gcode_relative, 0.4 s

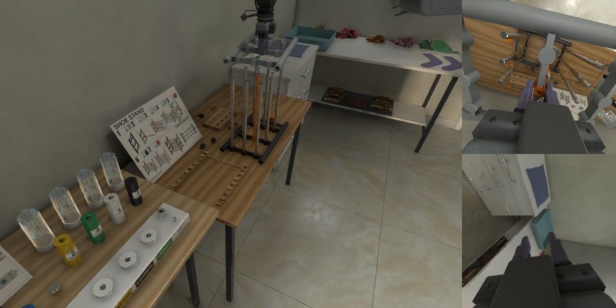R 520 -253 468, 67 55 -50, 37 34 87, 40. L -65 870 464, 1 0 -100, -83 55 -1, 24. Base. Camera -1233 1276 862, 76 -18 -62, -22 -98 0

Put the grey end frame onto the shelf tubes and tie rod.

T2 G91 G1 X-17.0 Y13.8 Z-26.7 A0.0 B0.3 C-5.4 S0.0
